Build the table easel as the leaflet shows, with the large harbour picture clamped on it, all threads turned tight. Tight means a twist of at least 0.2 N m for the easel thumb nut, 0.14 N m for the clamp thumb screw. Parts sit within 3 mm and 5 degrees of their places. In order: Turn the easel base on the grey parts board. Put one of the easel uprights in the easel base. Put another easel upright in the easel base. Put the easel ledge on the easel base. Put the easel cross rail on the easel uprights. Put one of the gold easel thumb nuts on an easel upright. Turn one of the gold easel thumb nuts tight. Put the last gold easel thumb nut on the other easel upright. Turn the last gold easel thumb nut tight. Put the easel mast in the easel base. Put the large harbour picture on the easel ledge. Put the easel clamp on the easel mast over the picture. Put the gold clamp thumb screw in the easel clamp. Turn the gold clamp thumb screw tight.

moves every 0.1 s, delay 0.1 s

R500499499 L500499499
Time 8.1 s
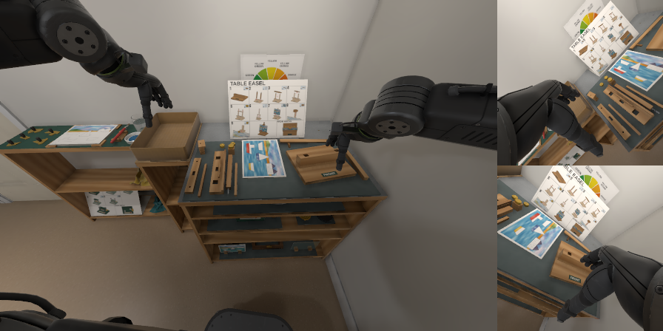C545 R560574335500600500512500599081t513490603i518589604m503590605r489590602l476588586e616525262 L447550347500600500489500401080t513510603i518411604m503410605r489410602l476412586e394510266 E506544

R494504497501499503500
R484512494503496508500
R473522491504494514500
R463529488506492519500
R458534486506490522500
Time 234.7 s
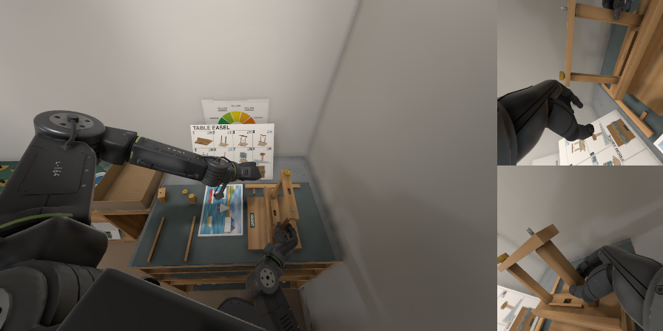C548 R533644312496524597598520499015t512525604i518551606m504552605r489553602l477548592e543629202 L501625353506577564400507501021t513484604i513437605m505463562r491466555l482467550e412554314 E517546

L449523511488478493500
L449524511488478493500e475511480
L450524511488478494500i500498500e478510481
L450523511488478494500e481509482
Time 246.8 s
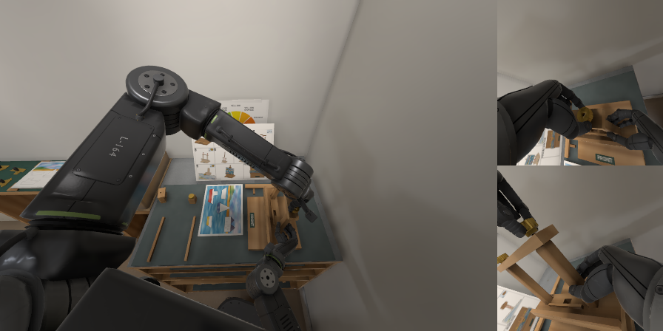C548 R533643312496524597598520499015t512524604i518551606m504552605r490552603l477548592e543629203 L538616314481598497412481456011t512478604i514446605m505462553r491464547l482465543e459537323 E517546

L501500499491546499500
L500500499491546498500
L500501499491546498500
L500501499490546498500
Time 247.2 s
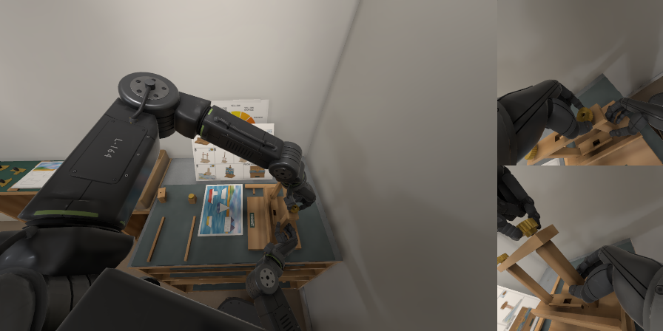C548 R533643312496524597598520499015t512524604i518551606m504552605r490552603l477548592e542629203 L538616313480598498402480505011t513478604i514446605m505462553r491464547l482465543e455541325 E517546

L500501499490546499500
L500500498490546499500
L500500497490545499500e519529501
L500500497492537499500
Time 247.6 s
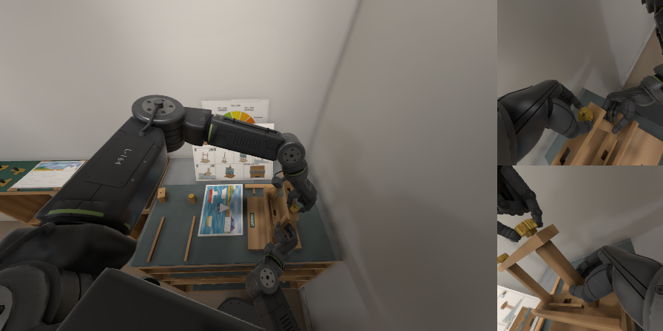C548 R533643312496524597598520499015t512524604i518551606m504552605r490552603l477548592e542629203 L538616313479598498419484556011t513478604i514446605m505462553r491464547l482465543e457552325 E517546

L500500498494527499500t502483495i501515495e517509499
Lt500494499i500505499
L499500499499504500500t500501500i501500500
L499500499504484500500i501499500
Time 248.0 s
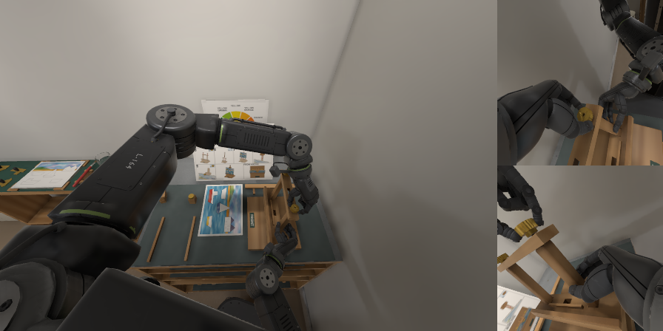C548 R533644312496524597598520499015t512524604i518551606m504552605r490552603l477548592e542629202 L538616313479598498429487570013t514479604i513445605m505462553r491464547l482465543e461554325 E517546

L498500499508464500500t500502500i501498500e482474500
L498499500512448500500t499502500i500498500
L498499499513440500500t500505500i500494500m500500502r500501501l500500501
L498498497513438499500t499504500m500501505l501502502e501445491
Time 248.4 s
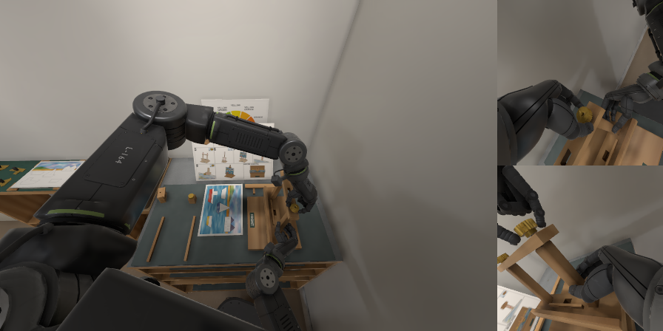C548 R533643312496524597598520499015t512524604i518551606m504552606r490552603l477548592e542629202 L538616314478598499407480530017t513482604i514442605m505462553r491464547l482465543e457543325 E517546

L499498496513438499500t499502500i499496500m500502506r500501505l500501504e509460492
L500497496513437498500i499498500m500501506r500501504l500501503
L501497497514438498500t500496500i499503500m500500505r500501507l500500505
L502497499513447498500t500494500i500505500e523502498
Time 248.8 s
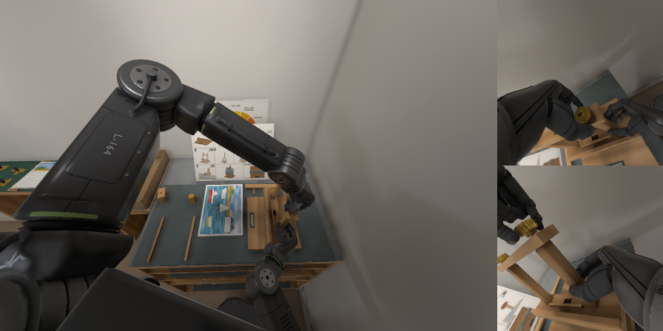C548 R533644312496524597598520499015t512524604i518551606m504552606r490552603l477548592e542629203 L537616313479598499409480464020t512484604i513438605m505464560r491466553l482467548e461534322 E517546

L502497500510459498500i500505500r500500503e519511500
Rr501496499 L501498500506475499500t500496500i500506500
Lt500496500i500506500
L499499499502495500500t500497499i500504499
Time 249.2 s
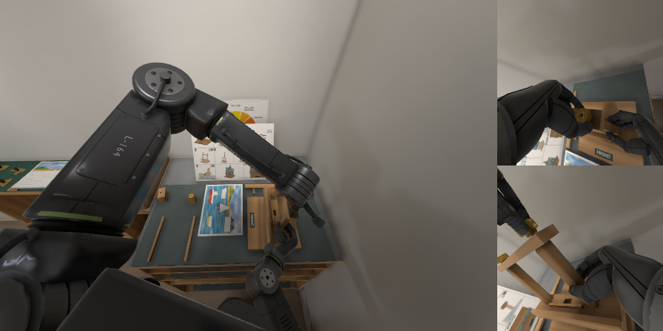C548 R532643312496524597598520499015t512524604i518551606m504552605r490552603l477548592e542629203 L538616313481598500427485433013t512479605i513444606m505463562r491466556l482467550e465536322 E517546

L499500499501498500500t501490498i501510497m500500499r500500498l501500499
Lt502483495i503517494m500500497l501500498
Lt502481494i503519493r500500497
L500499499500502500500t502480494i503520493m500500497l501500498
L499499499497514500500m500500497r500500498l501500498
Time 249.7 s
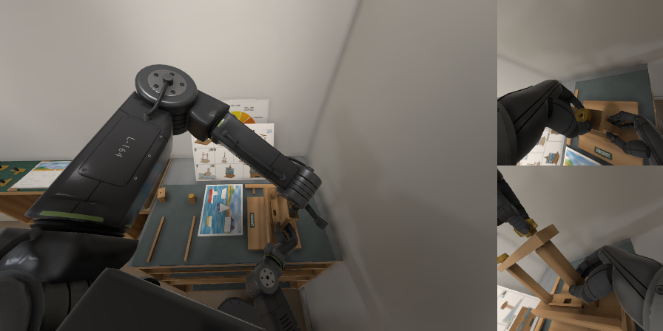C548 R532643312496524597598520499015t512524604i518551606m504552605r490552603l477548592e542629203 L538616313481598500428486432010t513477604i513445605m506463559r491466553l482467548e466536322 E517546

L499499499494529500500r500500498
L499499499492541500500t502482494i503517494m500500497r500500498l500500498
L499499499491547500500t501480494i504520493r500500498l500500498
L499499499490548499500t501478492i504522491m500500498r500500498
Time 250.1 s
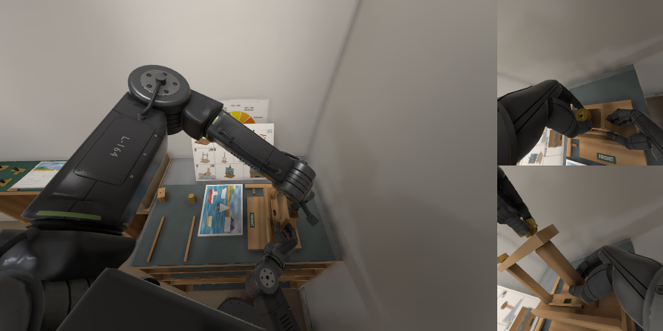C548 R533643312496524597598520499015t512524604i518551606m504552605r490552603l477548592e542629203 L538616313480598500412482456010t514477604i513445605m506463556r492466551l482467546e459537323 E517546

L499499499490549499500m500500498r500499498l500500498
L499499500490549498500r500499498l500499498
L500499500490549498500t501479493m500499498
L500499500490549499500
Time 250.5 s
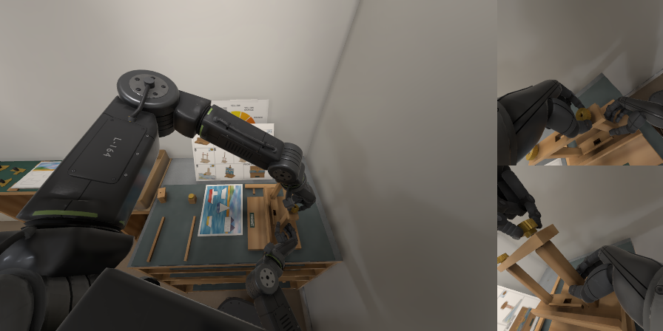C548 R532643312496524597598520499015t512524604i518551606m504552605r490552603l477548592e542629203 L537616313479598500402479507009t513476604i514445605m506463554r492466548l482466543e455542325 E517546

L500499499489549499500r500499499l500499499
L500499499489550499500e516535502
L499500498489548499500
L500499499491539499500
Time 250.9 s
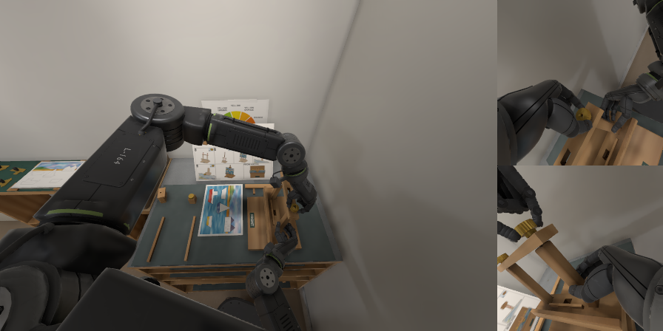C548 R533644312496524597598520499015t512524604i518551606m504552606r490552603l477548592e542629203 L537616313480598500419483557010t513477604i514445605m506462553r492465547l482465542e458553325 E517546

L500499498494528499500t501484495i502517494r500499500
Lt500494499i500506499r500499500
L500500498500504500500t500501500i500499500r500501500
L499500499504482500500t500501500i500499500r500501500e489490502
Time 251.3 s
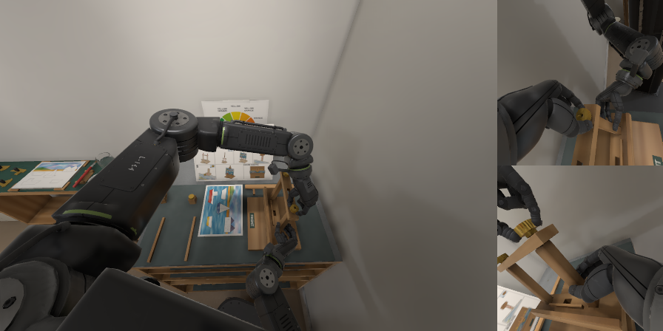C548 R533644312496524597598520499015t512524604i518551606m504552606r490552603l477548592e542629202 L537616313481598500440488579012t513478605i514444606m506462553r492464547l482465542e462557325 E517546

L499500499508460501500t500501500i500499500
L499499500512442500500t500502500i500498500e476460500
L500499499513434500500t500506500i500495500m500500502r500500501l500500501
L500498498513432499500i499494500m500501505r500502502l500501503
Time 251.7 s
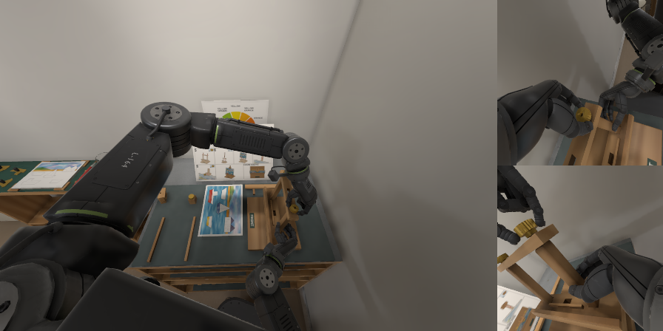C548 R533644312496524597598520499015t513524604i518551606m504552605r490552603l477548592e542629202 L537616313479598501414481548015t513480605i514442606m506462553r492465547l482465542e456547325 E517546

L500498497513433498500t499503500m500502506r500501505l500502505e504460493
L500498497513433498500i499499500m500501506l500501503
L501498498514433497500t499496500i499503500m500500505r500500506l501501505
L502497500513442497500t500493500i500506500
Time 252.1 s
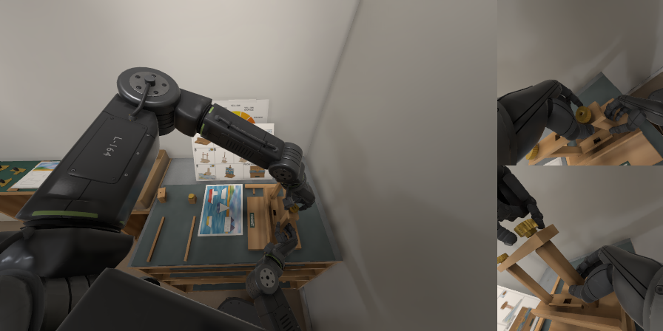C548 R533643312496524597598520499015t512524604i518551606m504552606r490552603l477548592e542629203 L537616313478598499405478477021t513484605i513437606m506464560r492466552l482467547e459536323 E517546

L502497500510455497500i500507500
L501498499507472498500t500495500i500507500
Lt500500499i500507500
L500499499502494500500t501493498i501508498r500500499
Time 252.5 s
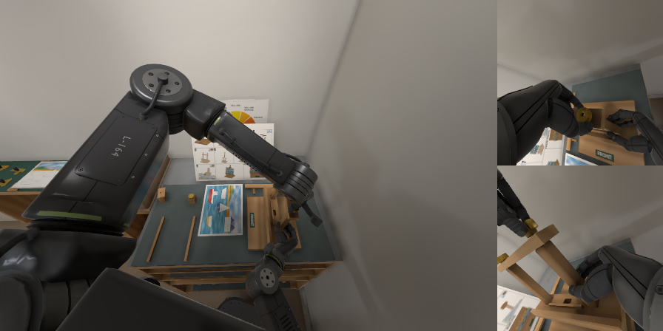C548 R532643312496524597598520499015t512524604i518551606m504552605r490552603l477548592e542629203 L538616313481598500426485434013t512479605i513443606m506464562r492466556l482467550e465536323 E517546

Lt502483495i502515494m500500498r500500498l500500498
Lt503475492i504521491m500500497r500500497
Lt503476492
Lm500500497r500500498l501500498
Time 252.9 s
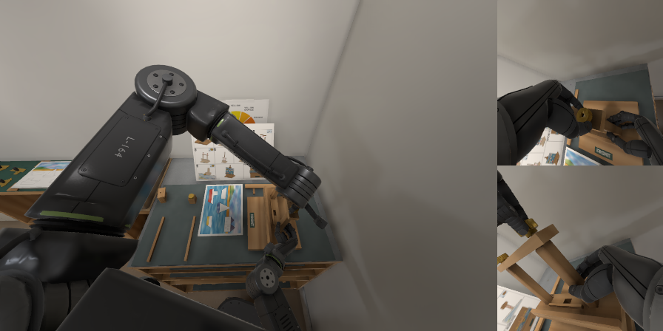C548 R533643312496524597598520499015t512524604i518551606m504552605r490552603l477548592e542629202 L538616313481598500428486432010t512478604i514445605m506463560r492466553l482467548e465536322 E517546

Li501521492m500500497r500500498
L499500498t504478492r500500498l501500498
Lt504480493i501519493m500500497r500500498l500500498
Lt504487497i502512497r500500498l500500498
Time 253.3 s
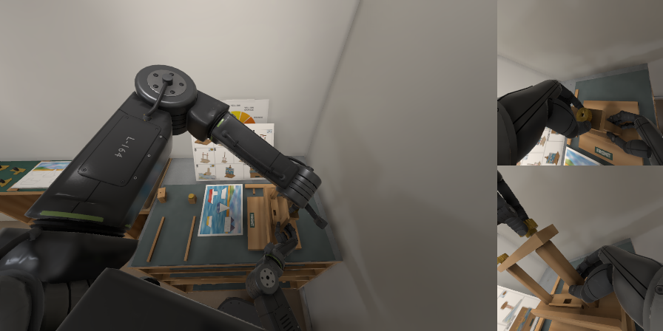C548 R533643312496524597598520499015t512524604i518551606m504552605r490552603l477548592e542629203 L538616313481598500428486432010t511477604i512445605m506463556r492467551l483467546e465536322 E517546

Lt504490498i502509498m500500498r500500498l500500498
Lm500499498r500499498
Li501510497l500499499
Lr499499499
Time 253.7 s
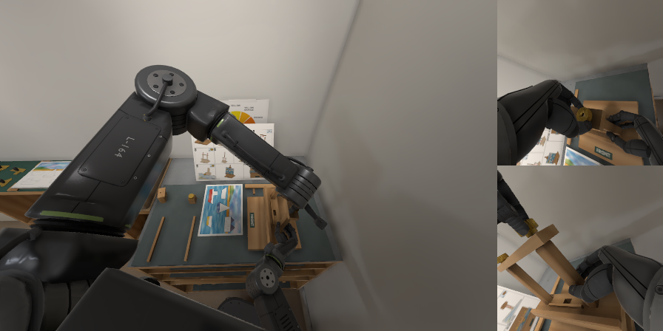C548 R533643312496524597598520499015t512524604i518551606m504552606r490552603l477548592e542629203 L538616313481598500428486432011t512478604i513444606m506463553r492466548l483467544e465536322 E517546

hold
L499500499498506500500
L499500499496520500500
L499500499493534500500r500499499l500499499
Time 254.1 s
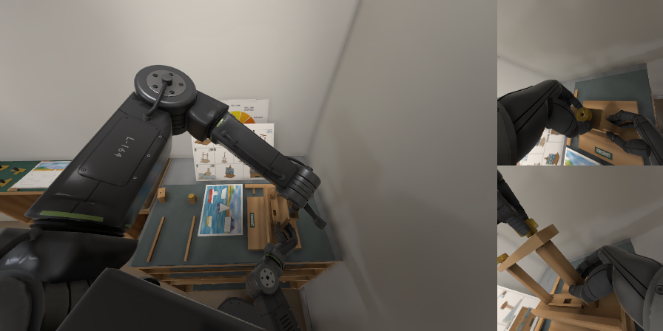C548 R532643312496524597598520499015t512524604i518551606m504552605r490552603l477548592e542629203 L537616313480598500424485436011t513478605i512444605m506462553r491466548l482466544e464536323 E517546

L499500499492543500500e478498502
L499499499491547500500t500487496i502513496r500499499
L500499499490548499500t500486496i503515496r500499499
Rr500495498 L500499499490549499500t500484495i503518494
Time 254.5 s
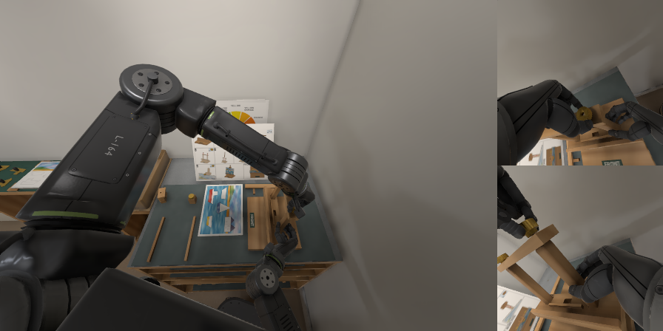C548 R533644312496524597598520499015t512524604i518551606m504552605r490552603l477548592e542629202 L537616313479598500404479480011t514477604i512444605m506462553r492464547l482465543e458536323 E517546

L500499500490549498500t500482494i503520493
L500499500490549498500t501480493i503522492
L500500499490549499500t501479493i504523492
L500500498490550499500
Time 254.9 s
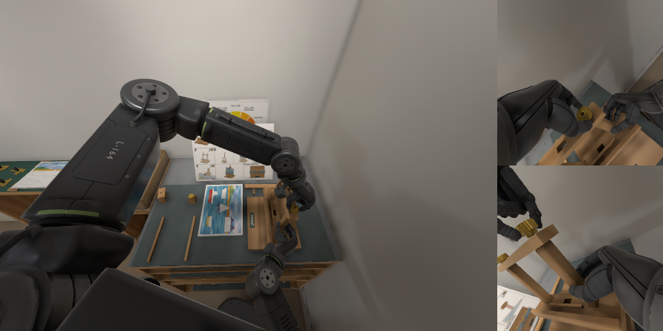C548 R533644312496524597598520499015t512524604i518551606m504552605r490552602l477548592e542629202 L537616313480598500407481531010t514476604i512444605m506462553r492464547l482465543e455545325 E517546

L500500498490550499500
L499499498490545499500
L499499498492535499500e521517499
Re500500501 L499499498495522499500t500488497i502513496
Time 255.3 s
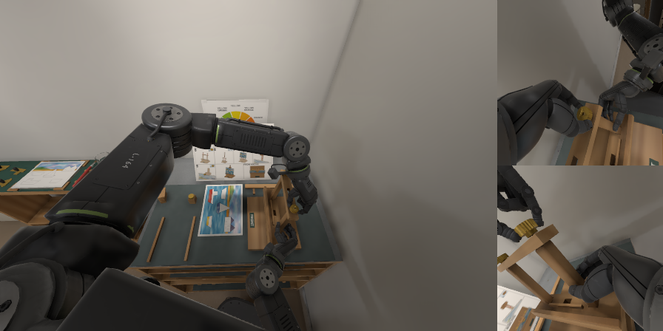C548 R532643311496524597598520499015t512524604i518551605m504552605r490552602l477548592e542629202 L537616313480598500433487573010t513476604i512444606m506462553r492464547l482465543e460555325 E517546

Lt500499500i500501500
L499499499502495500500t500501500i500499500
L499500499506473501500t500501500i500499500
L499500499510452501500t500502500i500499500
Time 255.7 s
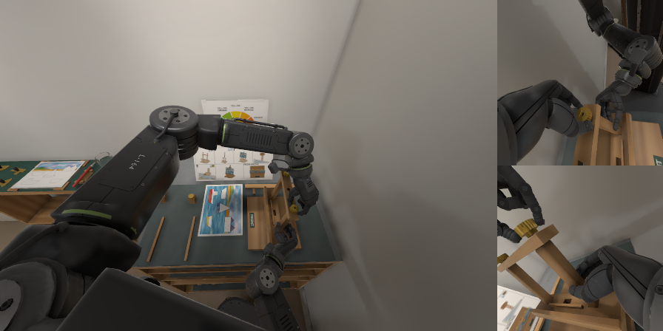C548 R532644312496524597598520499015t512524604i518551605m504552605r490552602l477548592e542629202 L537616313480598500430485569014t513479605i512442606m506462553r492464547l482465543e461554325 E517546

L499500499513438500500i500498500
L499499499514433499500t500505500i500494500m500501503r500500501l500501502
L499498497513433498500m500500505r500502505l500502505e498451493
L500497497513433498500i501497500m500500505r500501504l500501504e506466494
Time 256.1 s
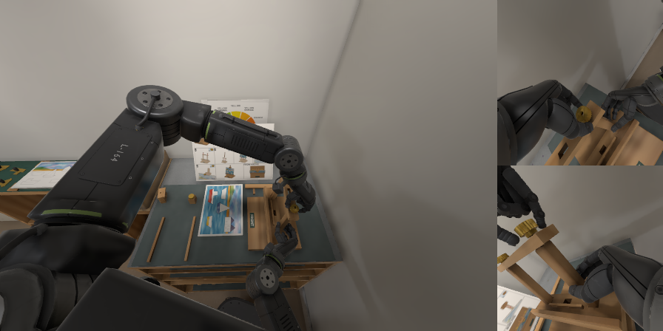C548 R533644312496524597598520499015t512524604i518551605m504552605r490552602l477548592e543629202 L537617313478598501403478514019t513482605i512437606m506463556r492465548l482466545e456541324 E517546

L500498497513432498500m499500505r500501506l500500502
L501498498513436498500t500494500i500507500m499501505r500501505l501500504
L502497500512447497500
L502497500509462498500i500507500m500500502r500500502e522498497
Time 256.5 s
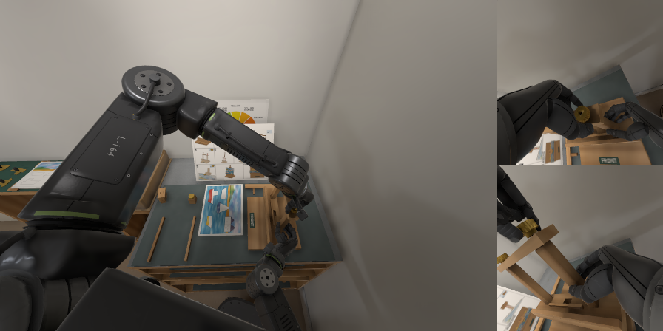C548 R533644312496524597598520499015t512524604i518551605m504552605r490552602l477548592e542629203 L537616313479598499417482448014t513479605i513441606m505464562r492467555l482467550e461537323 E517546

L501498500506478499500t500495500i500503499
Lt500498500i500505499
Lt501489497i501513497m500500499r500500498l500500498
Lt502481494i503520494m500500497
